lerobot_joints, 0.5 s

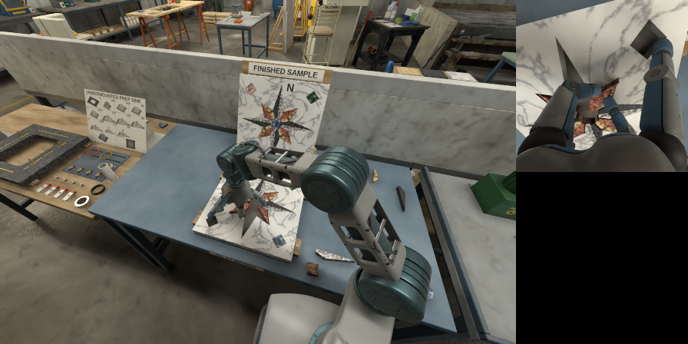R joints 18 -87 38 81 1 60 34, 385 379 50, 2 1 -100, 83 56 2, 11, tips 0 -15 157, 108 0 151, 0 15 157, -97 0 156. Torso joints 561. Base. Camera 16 187 693, 65 21 -73, 30 -95 0
{"j1.pos": 17.6, "j2.pos": -87.0, "j3.pos": 37.5, "j4.pos": 81.4, "j5.pos": 1.5, "j6.pos": 60.2, "j7.pos": 34.3, "grip.pos": 7, "thumb_x.pos": 0.0, "thumb_y.pos": -14.9, "thumb_z.pos": 156.9, "index_x.pos": 108.5, "index_y.pos": 0.0, "index_z.pos": 150.6, "middle_x.pos": 0.0, "middle_y.pos": 15.4, "middle_z.pos": 157.1, "ring_x.pos": -97.3, "ring_y.pos": 0.0, "ring_z.pos": 156.0, "t1.pos": 561.3, "forward.pos": 0.0, "left.pos": 0.0, "turn_left.pos": 0.0}

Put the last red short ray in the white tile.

{"j1.pos": 17.6, "j2.pos": -87.0, "j3.pos": 37.0, "j4.pos": 81.4, "j5.pos": 1.5, "j6.pos": 60.7, "j7.pos": 34.2, "grip.pos": 14, "thumb_x.pos": 0.0, "thumb_y.pos": -23.4, "thumb_z.pos": 157.3, "index_x.pos": 110.6, "index_y.pos": 0.0, "index_z.pos": 149.0, "middle_x.pos": 0.0, "middle_y.pos": 23.6, "middle_z.pos": 157.5, "ring_x.pos": -101.1, "ring_y.pos": 0.0, "ring_z.pos": 154.0, "t1.pos": 561.4, "forward.pos": 0.2, "left.pos": 0.0, "turn_left.pos": 0.0}
